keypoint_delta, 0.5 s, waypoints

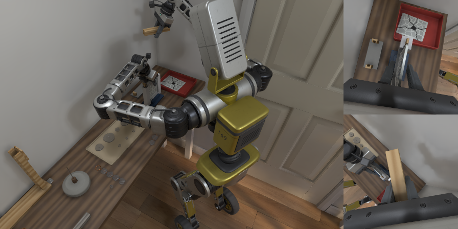R -88 657 1193, -46 88 -10, -43 -12 89, 23. L -114 863 1046, 21 90 37, 87 0 -49, 32. Base. Camera 995, 0 73 68, 100 1 0

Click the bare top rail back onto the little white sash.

R473594455529501482539510434 L456427405498498509494499502 B500500500
